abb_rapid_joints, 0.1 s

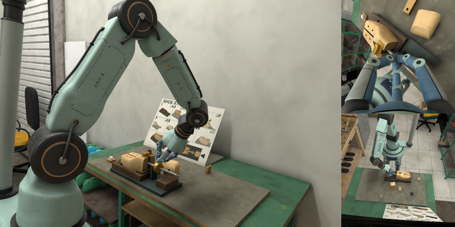R joints 16 17 120 44 57 42, 381 34 111, -1 58 -81, 1 -81 -58, 0, tips 0 -10 147, 4 3 146, -8 -1 145. Torso joints 283. Base. Camera -269 -555 465, 75 64 -20, 66 -75 5
MoveAbsJ [15.7,17.3,119.7,44.0,57.0,41.9], vmax, fine, tool0;
g_MoveTo 0.0;
Set_thumb [0.0,-10.2,146.5];
Set_index [4.4,2.8,145.6];
Set_middle [-8.2,-1.1,144.9];
Set_torso [282.8];
Set_base [0.0,0.0,0.0];

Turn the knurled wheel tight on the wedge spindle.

MoveAbsJ [15.6,16.2,119.7,43.8,57.5,42.6], vmax, fine, tool0;
Set_thumb [0.0,-7.1,144.6];
Set_index [2.0,1.4,144.3];
Set_middle [-3.8,2.0,144.1];
Set_base [0.0,-0.1,0.0];
